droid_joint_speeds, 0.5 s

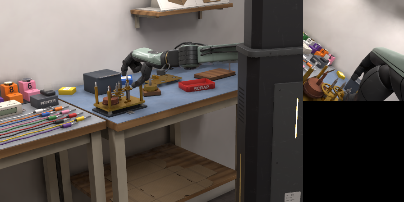R joints -64 -21 106 -70 -21 73, 339 381 114, 47 45 -76, 55 53 65, 22, tips 20 28 148, 20 85 150, 8 53 89, -13 48 80. Torso joints 809. Base. Camera -1268 537 510, 95 -14 -29, -15 -99 -4

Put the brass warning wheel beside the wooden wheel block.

[0.01, 0.04, -0.22, -0.46, 0.06, 0.48, 0.82, 0.000, 0.003, 0.001, 0.000, -0.004, 0.000, 0.000, 0.000, 0.000, 0.000, 0.000, 0.000, 0.000, 0.000, 0.000, 0.000]
